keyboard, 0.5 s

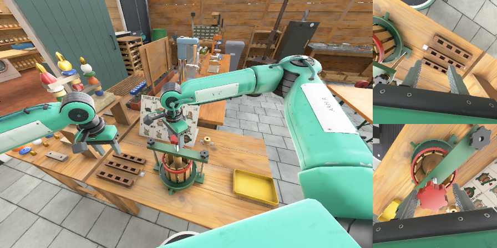R -46 407 351, 0 100 -1, -61 0 79, 68. L -295 405 286, 0 100 1, -100 0 -4, 51. Base. Camera 698, 0 67 74, 100 0 0

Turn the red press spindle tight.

R> d5 r24
